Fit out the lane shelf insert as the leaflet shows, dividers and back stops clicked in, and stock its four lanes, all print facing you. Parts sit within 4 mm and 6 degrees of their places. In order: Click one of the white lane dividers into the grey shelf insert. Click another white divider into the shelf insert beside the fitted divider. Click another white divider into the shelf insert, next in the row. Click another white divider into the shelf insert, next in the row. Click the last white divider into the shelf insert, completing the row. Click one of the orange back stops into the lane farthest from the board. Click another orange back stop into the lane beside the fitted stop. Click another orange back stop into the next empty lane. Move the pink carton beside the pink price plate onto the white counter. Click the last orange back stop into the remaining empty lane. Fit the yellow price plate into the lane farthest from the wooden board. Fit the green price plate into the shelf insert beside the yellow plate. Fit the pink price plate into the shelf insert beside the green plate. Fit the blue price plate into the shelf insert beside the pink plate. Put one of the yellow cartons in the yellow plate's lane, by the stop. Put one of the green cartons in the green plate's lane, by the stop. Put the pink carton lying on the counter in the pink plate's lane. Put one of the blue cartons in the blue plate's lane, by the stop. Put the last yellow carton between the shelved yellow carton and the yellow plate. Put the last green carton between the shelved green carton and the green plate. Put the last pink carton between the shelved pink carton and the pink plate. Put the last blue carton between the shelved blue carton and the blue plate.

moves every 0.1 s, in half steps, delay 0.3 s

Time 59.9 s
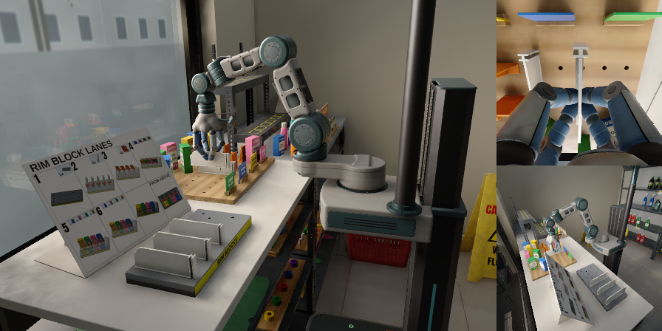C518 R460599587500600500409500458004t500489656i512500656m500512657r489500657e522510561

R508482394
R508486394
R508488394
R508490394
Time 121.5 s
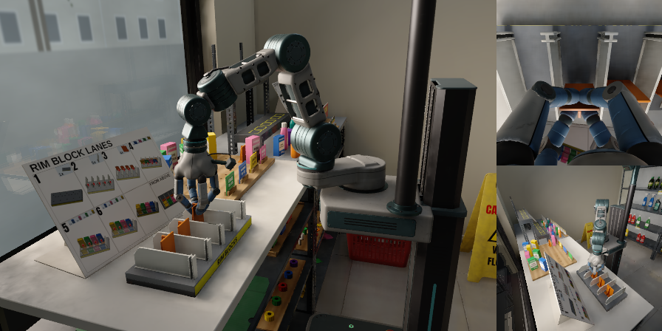C518 R462605485496600501410496457005t500489655i511500655m500512657r488500657e524510514

R500512500t499513492i478503485m496468476r532503476
R500510500t499513492i478503485m496468476r532503476
R502510500t499513493i478503486m496468476r532503476
R502510502t499513493i478503486m496468476r532503476
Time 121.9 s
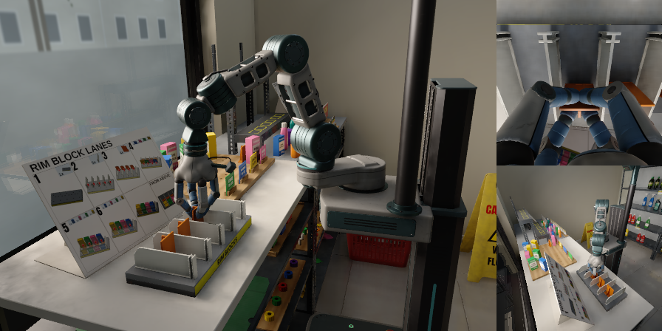C518 R462607485496600501410496457005t500489655i511500655m500512657r488500657e523510514

R500510502t499513493i478503486m496468477r532503476
R500512500t499516490i475503482m496465473r536503472
Rt499518489i471503479m497463470r538502469
Rt499521487i468503476m497460466r540502467
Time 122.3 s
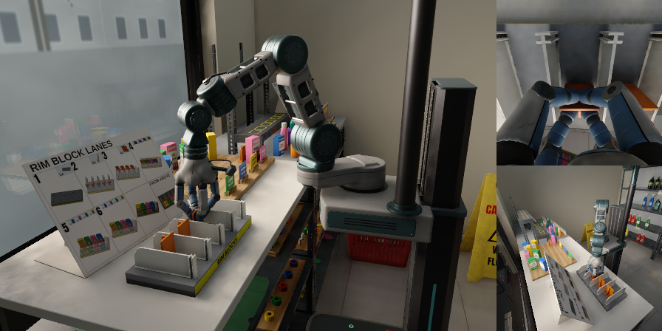C518 R462609485495600500410496457005t500489655i511500655m500512657r488500657e523510513

Rt499520487i468503476m497460466r540502466
Rt499520487i469503476m497460466r540502466
R500510500t499520487i469503476m497460466r540502466
R500504500t499520487i469503476m497460465r540502466
R500498500t499520487i469503476m497460465r540502466
R500496500t499520487i469503476m497460465r540502466
Rt499518489i472503479m496462468r538503469
Rt499513493i478503485m496467475r532503476
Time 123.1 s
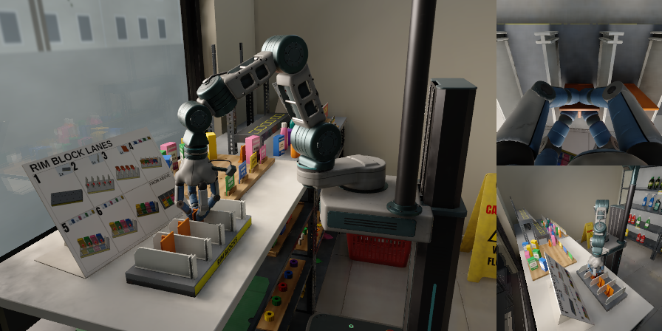C518 R462609485495600501410496457004t500489655i511500655m500512656r488500656e522510513

Rt499516491i474503482m496464472r536503472
Rt499519488i470503478m496461467r539503468
Rt499520487i469503476m496460465r540503466
Rt499520487i469503476m496460465r540503465
R500500500t499520488i469503477m496460465r540503466
Rt499520488i469503477m496460465r540503466
Rt499520488i469503477m496460465r540503466
Rt499519488i469503477m496460465r540503466
Rt499512493i480502488m497473482r527502482
Rt500502499i496500498m499495497r505500497
Rt500498500i502500500m500502500r498500500
R500500500t500496500i504500500m500503500r497500500
Rt500493500i507500500m500507500r492500500
Rt500491501i509500501m500508500r491500500
Ri508500501m500508500
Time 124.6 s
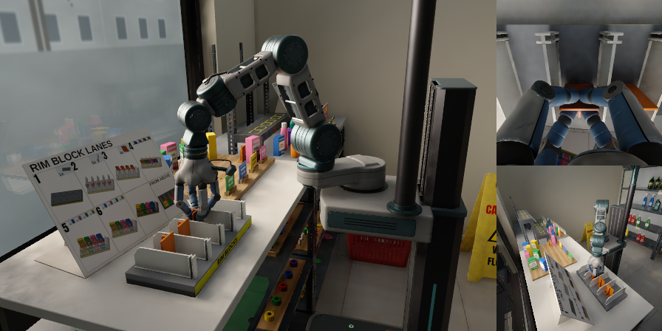C518 R462608485496600501410496457007t500488656i512500656m500514657r486500657e522510513

Rt500497501i504500501m500503500r497500500
Rt500499501
Ri500500501
R500494500
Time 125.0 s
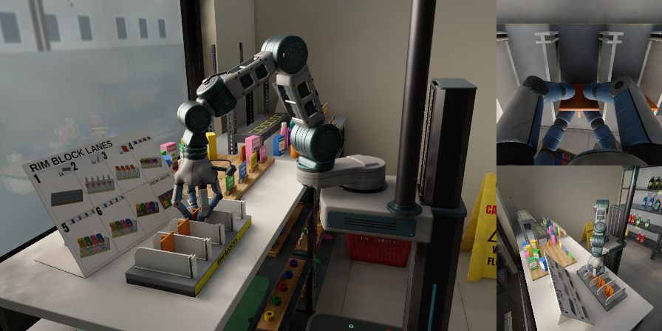C518 R462609485496600501410496457026t500478656i522500657m500523657r477500657e522510513

R500480502
R502468502
R502464500
R500470500
R500484500
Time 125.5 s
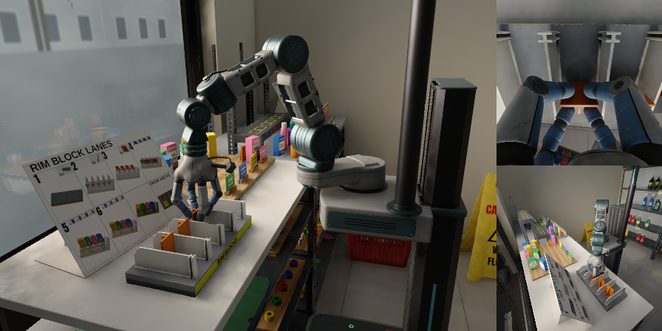C518 R462607485496600501410496457026t500477657i522500658m500523657r477500657e523510514

hold
R500500500
hold
hold
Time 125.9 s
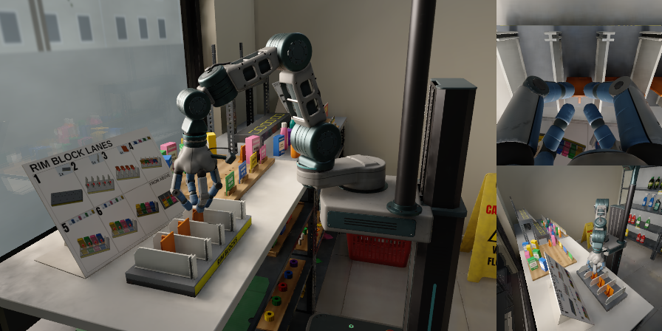C518 R462601485496600501410496457026t500477657i522500658m500523657r477500657e525509515

Rt500493503i511500504m500507503r490500504
Rt500472507i534500507m500528507r465500508
Rt500451505i577500495m500552505r423500496
Rt500446498i580500484m500558498r421500485
Rt500458493i558500481m500545494r443500480
Ri528500486m500525494r472500485
Ri514500490r486500490
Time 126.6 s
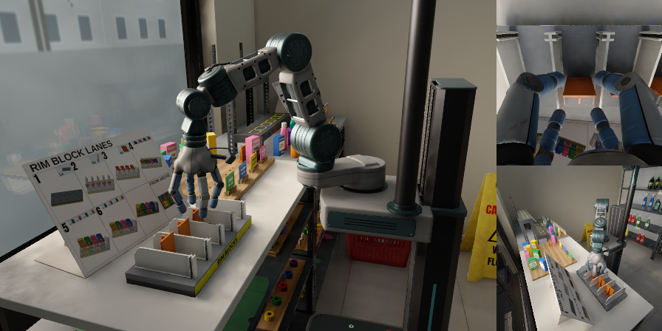C518 R462601485496600501410496457081t500449664i558500665m500548664r441500665e525509515

Ri509500493r489500491
Rt500502500i508500493m500498499r492500493
R502488504t500512500m500489500
R503474510m500489500
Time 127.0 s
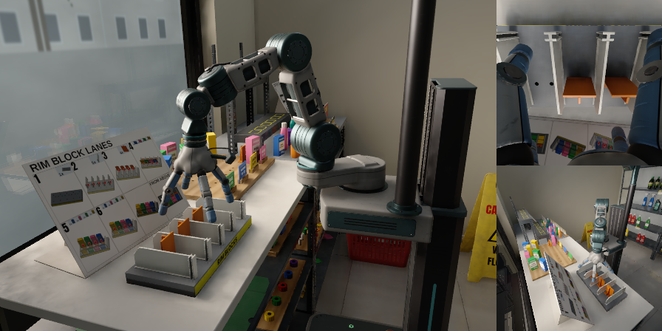C518 R462601485496600501410496457160t500407658i616500645m500592658r384500645e525509515

R507458531500498500500t500511499m500489499
R513450557502496500500t500511499m500490499
R518452582502494500500t500512500m500489500
R523460595502492500500t500513500m500488500
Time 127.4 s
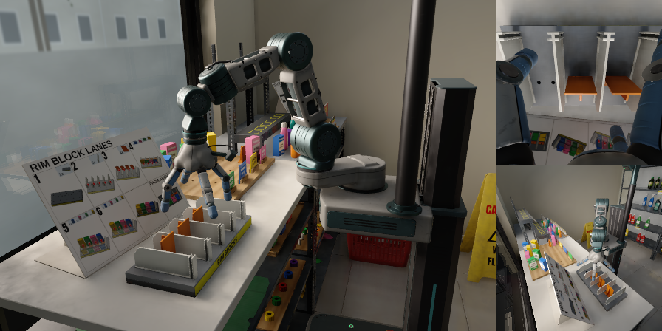C518 R463598486496600501410496457148t500417658i623500639m500584658r376500638e526509516

R525468601502492500500t500513500m500488500
R524474605504492500500t500512500m500489500
R524480605504492500500t500512500m500488500
R524482605504490500500t500512500m500488500
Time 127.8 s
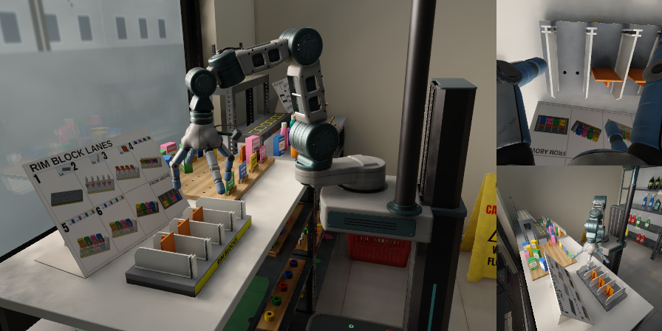C518 R466589501495600501412496453120t500432657i624500639m500571658r376500638e535506525

R524482605504490500500t500511500m500488500
R526484605504490500500t500505500m500489500
R524484605504490500500t500503500m500495500
R524484605504490500500
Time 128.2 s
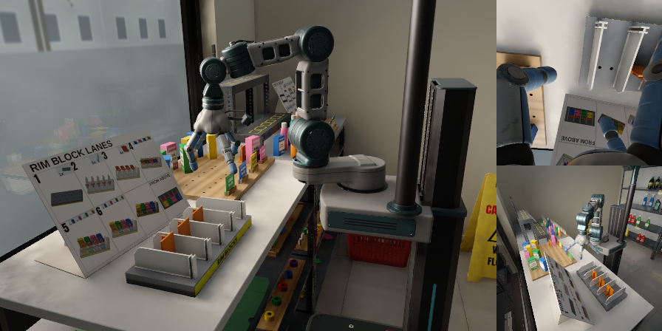C518 R471584524493600502415496447090t500448657i624500639m500557658r376500638e545505536

R524486605504490500500t500507499i499500501m500492498r501500501
R524488607504490500500t500502499i500500499m500496499r501500500
R524488607506488501500t500499500m500499500r500500499
R524488605506488501500i501500499r499500499
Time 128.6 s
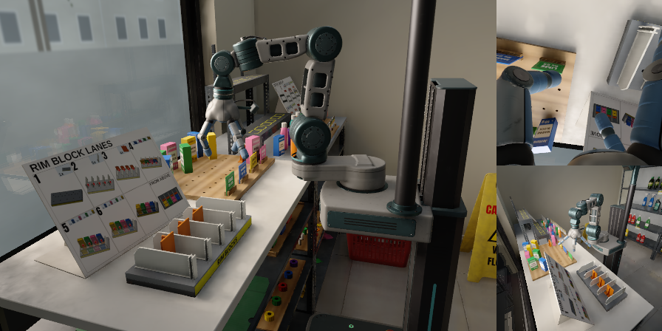C518 R477580546492600504420496441075t500454657i624500639m500548658r376500638e553506544

R524490605504490502500
R524494607504490502500
R524496607504490500500
R524498605504490500500
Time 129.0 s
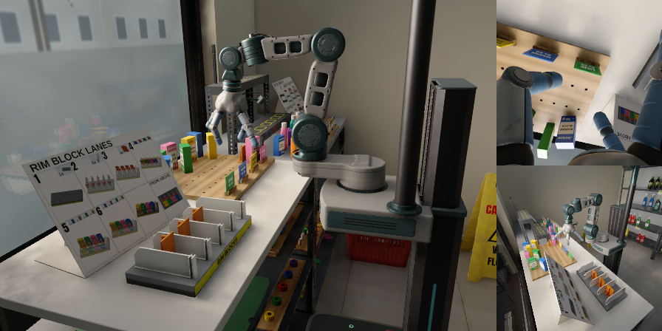C518 R482578569491599506425497433070t500455657i624500638m500545657r376500638e558506550

R524500605504490502500
R526502607504490502500
R526502607504490502500
R524504605504490502500
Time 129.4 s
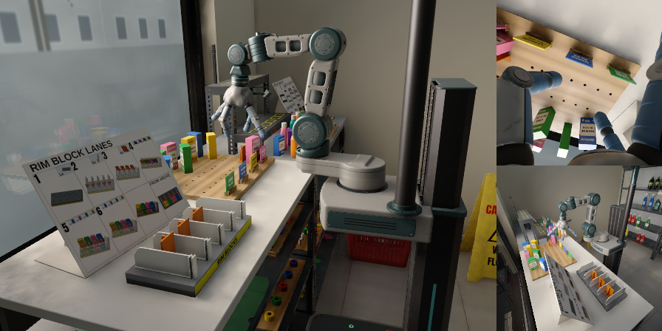C518 R487577591490599507431498428071t500455657i624500638m500545657r376500638e558506556

R524508605504492502500
R526512605504492500500
R524518605504492500500
R525524603504494502500
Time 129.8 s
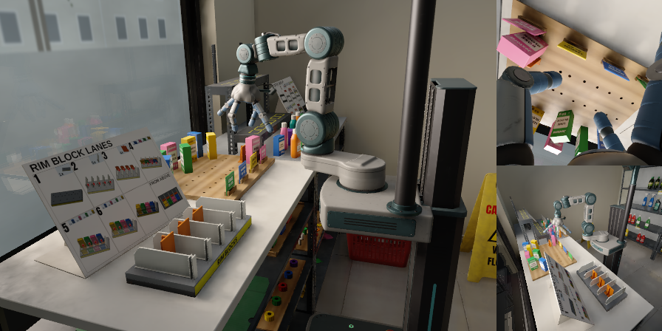C518 R492577611488599508436498423071t500455657i624500638m500545657r376500638e557505565

R522536586504496502500
R516544564
R507544537
R503538514502500500500
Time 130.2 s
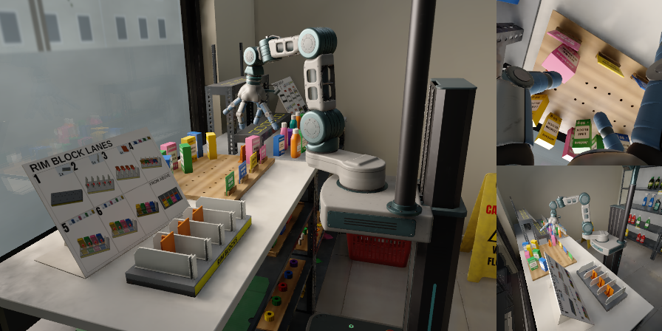C518 R497581636487599509442499419071t500455657i624500638m500545657r376500638e554505577

R502524502
R500510498
hold
hold
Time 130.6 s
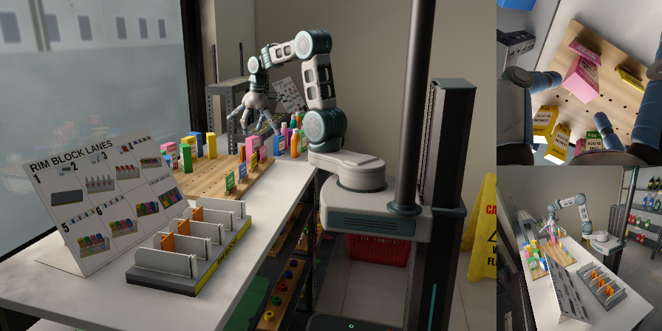C518 R500590646486599509443500418071t500455657i624500638m500545657r376500638e552507585

R500514502
R500530502
R500536502
R500532500
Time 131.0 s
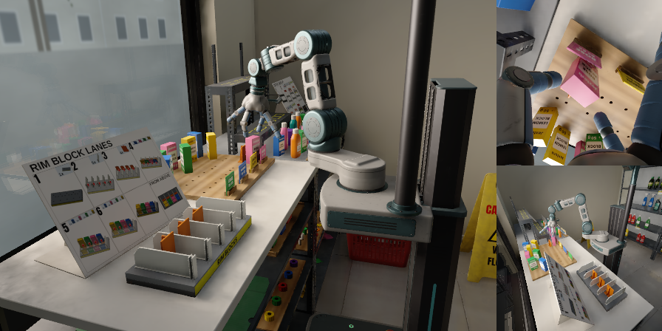C518 R500591646486599510443500418071t500455657i624500638m500545657r376500638e551507585

R500520500
hold
hold
hold
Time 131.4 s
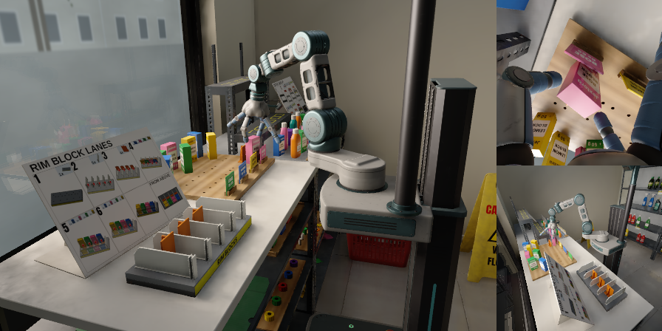C518 R500598646486599510443500418071t500455657i624500638m500545657r376500638e550507587

Rt500510500m500490500
Rt500507499i498500502m500489498r502500502
Rt500503500i500500501m500497500r501500500
Rt500501500m500498500
Rt500513496i498500501m500482494r503500503
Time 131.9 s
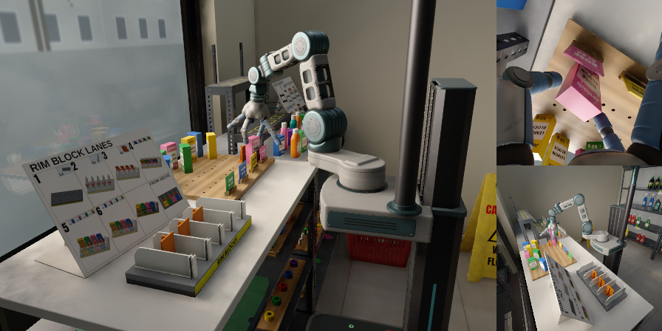C518 R500599646486599510443500418067t500457657i624500638m500543657r376500638e550507587

Rt500524490i495500504m500465484r503500503
Rt500527488i493500506m500460479r506500505
Rt500523490i493500505m500463481r507500505
Rt500522491i493500505m500464482r507500505
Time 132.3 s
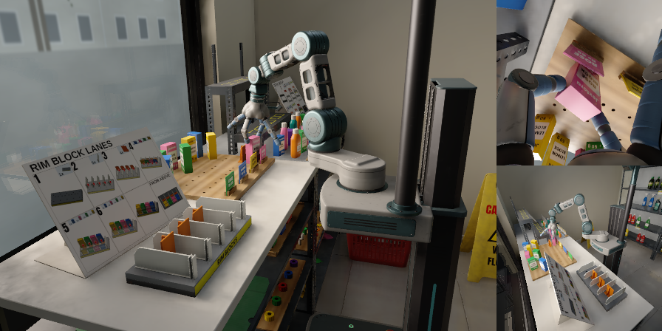C518 R500599646486599510443500418054t500463657i623500639m500536657r377500639e550507587

Rt500521492i493500505m500465483r507500505
Ri493500505m500466483r507500505
Rt500520492i493500505m500466484r507500505
Ri493500504m500467484r507500504
